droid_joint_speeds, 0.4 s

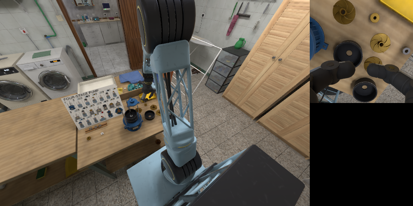R joints 1 19 -15 120 11 39 46, 598 -123 984, 6 2 -100, 35 -94 0, 18, tips 0 -22 158, 30 124 157, 0 19 160, -30 124 157. Torso joints 481. Base. Camera 9 162 1632, 58 -35 -73, -51 -86 0

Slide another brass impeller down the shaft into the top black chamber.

[0.01, 0.10, -0.16, -0.16, 0.04, 0.09, 0.40, 0.81, 0.000, 0.000, 0.000, 0.000, 0.000, 0.000, 0.000, 0.000, 0.000, 0.000, 0.000, 0.000, -0.001, 0.000, 0.000, 0.000]
